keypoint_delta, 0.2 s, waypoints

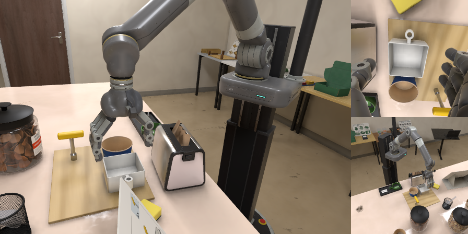R -132 366 622, 0 100 0, -91 0 -42, 129, tips 0 -78 176, 30 75 178, 0 75 178, -30 76 178. Base. Camera 527, 2 40 92, 100 -6 0

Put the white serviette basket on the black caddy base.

R501526496499499496505501504i500500500m500500500r500500500 B500500500
